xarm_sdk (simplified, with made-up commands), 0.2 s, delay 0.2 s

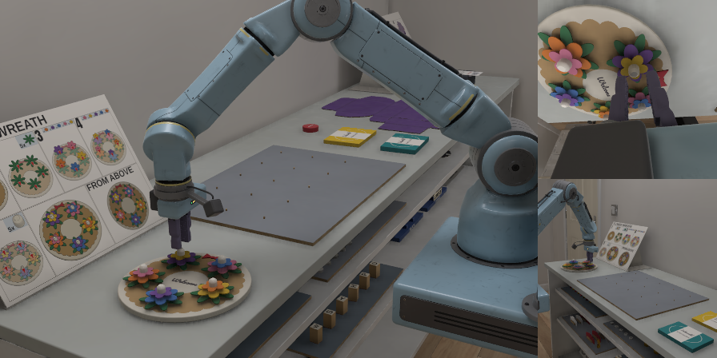R 556 298 62, 1 1 -100, 11 -99 0, 22. Base. Camera -142 1138 563, 48 -81 -34, -86 -51 -3
arm.set_servo_cartesian([556.1, 297.5, 61.6, -179.7, -0.4, 6.1])
arm.set_gripper_position(257)
base.move(0.0, 0.0, 0.0)

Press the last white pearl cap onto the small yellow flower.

arm.set_servo_cartesian([543.8, 308.2, 123.6, -179.8, -0.4, 6.1])
arm.set_gripper_position(474)
